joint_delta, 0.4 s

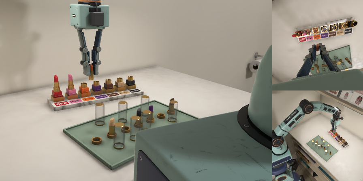R joints -6 52 -5 69 5 60 -10, 648 38 121, -1 0 -100, 19 -98 -1, 14. Torso joints 403. Camera -92 263 328, 84 -43 -34, -44 -90 4

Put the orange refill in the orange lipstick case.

R505618503294500580510498
